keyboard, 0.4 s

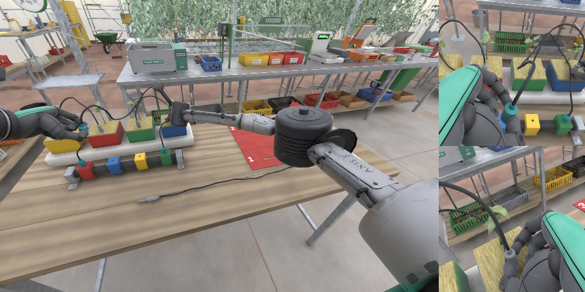R -193 355 608, -64 66 40, 49 -5 87, 2, tips 18 34 107, 18 58 109, 6 46 63, -11 44 56, -22 42 51. L -338 259 357, 58 74 35, 50 1 -86, 5, tips 18 -33 106, 18 -60 108, 6 -45 63, -11 -43 55, -22 -41 51. Base. Head -16 35. Camera 1350, 1 64 77, 100 -2 0

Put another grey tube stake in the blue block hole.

R> k2 l2 z4 thumb -2 -22 13 index -5 22 15 L> x5
